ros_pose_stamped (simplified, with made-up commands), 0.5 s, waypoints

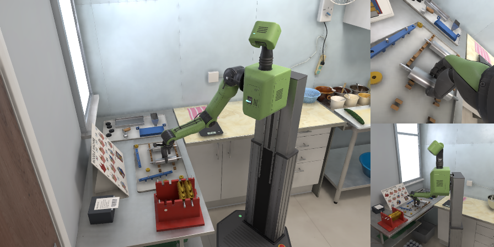R 389 -425 868, 6 13 -99, -44 -89 -14, 30, tips 15 24 124, 24 69 125, 7 69 125, -10 41 58. Base. Camera 1236 846 1973, -54 -68 -49, -77 64 -3
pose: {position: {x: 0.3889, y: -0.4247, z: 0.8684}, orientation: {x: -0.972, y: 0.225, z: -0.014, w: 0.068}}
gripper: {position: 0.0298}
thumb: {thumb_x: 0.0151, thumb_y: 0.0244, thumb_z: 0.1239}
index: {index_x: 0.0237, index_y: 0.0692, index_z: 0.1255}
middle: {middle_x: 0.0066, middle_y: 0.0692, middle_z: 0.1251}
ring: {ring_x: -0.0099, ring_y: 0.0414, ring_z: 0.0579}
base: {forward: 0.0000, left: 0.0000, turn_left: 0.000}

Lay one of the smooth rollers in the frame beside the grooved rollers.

pose: {position: {x: 0.4074, y: -0.4106, z: 0.9338}, orientation: {x: -0.979, y: 0.191, z: -0.012, w: 0.068}}
gripper: {position: 0.0148}
thumb: {thumb_x: 0.0171, thumb_y: 0.0498, thumb_z: 0.1158}
index: {index_x: 0.0219, index_y: 0.0554, index_z: 0.1219}
middle: {middle_x: 0.0060, middle_y: 0.0554, middle_z: 0.1199}
ring: {ring_x: -0.0099, ring_y: 0.0424, ring_z: 0.0559}
